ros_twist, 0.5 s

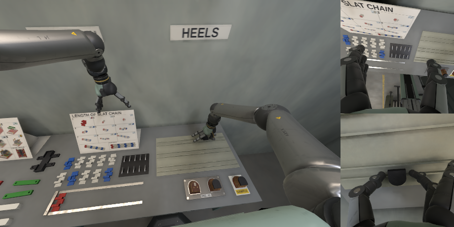R 603 -363 833, 0 1 -100, 4 100 1, 50, tips 0 -35 145, 23 101 131, 0 33 147, -23 103 129. L 640 221 1197, 0 0 -100, 0 -100 0, 126, tips 0 76 145, 23 -74 147, 0 -74 147, -23 -74 147. Base. Camera 139 -12 1593, 71 -10 -69, -14 -99 0

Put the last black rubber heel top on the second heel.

right_twist: {linear: {x: 0.001, y: 0.000, z: -0.010}, angular: {x: 0.00, y: 0.00, z: 0.00}}
right_gripper: {position: 0.043}
right_thumb: {thumb_x: 0.000, thumb_y: 0.007, thumb_z: 0.000}
right_index: {index_x: 0.000, index_y: 0.000, index_z: 0.000}
right_middle: {middle_x: 0.000, middle_y: -0.010, middle_z: 0.000}
right_ring: {ring_x: 0.000, ring_y: 0.000, ring_z: 0.000}
left_twist: {linear: {x: 0.000, y: 0.000, z: 0.000}, angular: {x: 0.00, y: 0.00, z: 0.00}}
left_gripper: {position: 0.126}
left_thumb: {thumb_x: 0.000, thumb_y: 0.000, thumb_z: 0.000}
left_index: {index_x: 0.000, index_y: 0.000, index_z: 0.000}
left_middle: {middle_x: 0.000, middle_y: 0.000, middle_z: 0.000}
left_ring: {ring_x: 0.000, ring_y: 0.000, ring_z: 0.000}
cmd_vel: {linear: {x: 0.000, y: 0.000}, angular: {z: 0.000}}
